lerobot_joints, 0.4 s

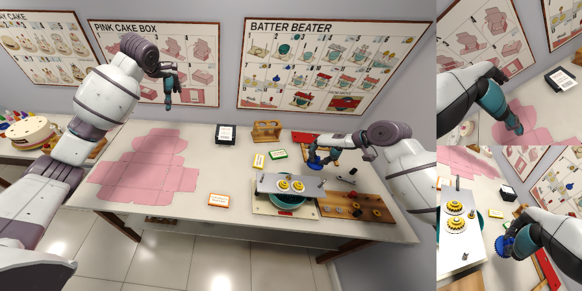R joints 24 50 -12 104 72 -73 -30, 608 -364 174, 1 -1 -100, 66 75 0, 11, tips 21 42 153, 34 74 155, 9 73 155. L joints 53 39 -26 103 39 -92 28, 743 286 348, 0 0 -100, -100 0 0, 119, tips 21 13 152, 30 -130 154, 6 -130 154. Torso joints 569. Base. Camera 106 10 748, 68 8 -73, 12 -99 0
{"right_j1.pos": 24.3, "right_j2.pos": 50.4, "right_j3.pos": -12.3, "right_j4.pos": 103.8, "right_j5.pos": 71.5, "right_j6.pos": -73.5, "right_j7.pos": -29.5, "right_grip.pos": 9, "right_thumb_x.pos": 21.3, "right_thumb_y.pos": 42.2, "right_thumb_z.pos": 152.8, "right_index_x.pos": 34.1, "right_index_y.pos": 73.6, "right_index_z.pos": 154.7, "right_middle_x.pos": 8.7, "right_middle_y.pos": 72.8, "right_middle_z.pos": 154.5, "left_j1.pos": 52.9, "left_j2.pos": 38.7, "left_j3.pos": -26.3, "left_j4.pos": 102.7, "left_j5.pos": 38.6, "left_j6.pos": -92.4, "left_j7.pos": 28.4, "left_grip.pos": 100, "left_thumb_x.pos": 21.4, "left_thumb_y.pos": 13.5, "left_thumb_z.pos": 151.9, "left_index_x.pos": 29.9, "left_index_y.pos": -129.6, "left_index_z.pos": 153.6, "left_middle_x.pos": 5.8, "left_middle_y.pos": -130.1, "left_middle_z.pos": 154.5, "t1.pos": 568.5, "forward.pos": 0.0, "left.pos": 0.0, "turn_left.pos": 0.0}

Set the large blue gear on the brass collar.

{"right_j1.pos": 29.4, "right_j2.pos": 50.9, "right_j3.pos": -15.0, "right_j4.pos": 111.6, "right_j5.pos": 79.4, "right_j6.pos": -82.0, "right_j7.pos": -32.4, "right_grip.pos": 0, "right_thumb_x.pos": 22.1, "right_thumb_y.pos": 55.3, "right_thumb_z.pos": 149.1, "right_index_x.pos": 32.7, "right_index_y.pos": 67.0, "right_index_z.pos": 152.5, "right_middle_x.pos": 8.4, "right_middle_y.pos": 66.9, "right_middle_z.pos": 152.0, "left_j1.pos": 52.9, "left_j2.pos": 38.7, "left_j3.pos": -26.3, "left_j4.pos": 102.7, "left_j5.pos": 38.6, "left_j6.pos": -92.4, "left_j7.pos": 28.4, "left_grip.pos": 100, "left_thumb_x.pos": 21.3, "left_thumb_y.pos": 13.5, "left_thumb_z.pos": 151.9, "left_index_x.pos": 30.0, "left_index_y.pos": -129.5, "left_index_z.pos": 153.6, "left_middle_x.pos": 5.8, "left_middle_y.pos": -130.1, "left_middle_z.pos": 154.5, "t1.pos": 568.5, "forward.pos": 0.0, "left.pos": 0.1, "turn_left.pos": 0.0}
